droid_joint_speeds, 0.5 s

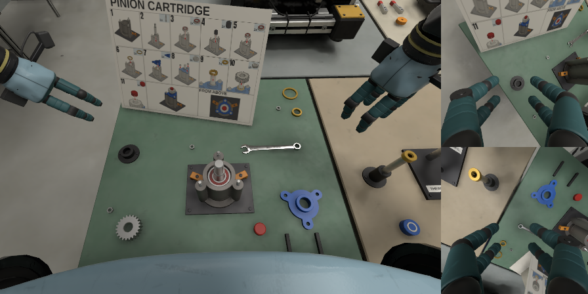R joints 89 77 -71 125 100 -105 -70, 372 -290 216, 0 0 -100, -50 86 0, 47, tips 19 -32 131, 19 32 130, -19 31 131, -19 -31 131. L joints 96 84 -92 114 -72 73 -94, 444 296 172, 18 -39 -90, -54 -80 25, 48, tips 19 32 131, 19 -32 131, -19 -32 131, -19 32 131. Torso joints 659. Base. Camera 119 -2 541, 49 -1 -87, -3 -100 0

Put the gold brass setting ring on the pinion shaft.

[0.00, 0.00, 0.00, 0.00, 0.00, 0.00, 0.00, 0.57, 0.000, 0.000, 0.000, 0.000, 0.000, 0.000, 0.000, 0.000, 0.000, 0.000, 0.000, 0.000, -0.58, -0.33, -0.02, -0.88, 1.33, -0.53, -1.53, 0.56, 0.000, 0.000, 0.000, 0.000, 0.000, 0.000, 0.000, 0.000, 0.000, 0.000, 0.000, 0.000, 0.000, 0.000, 0.000, 0.000]
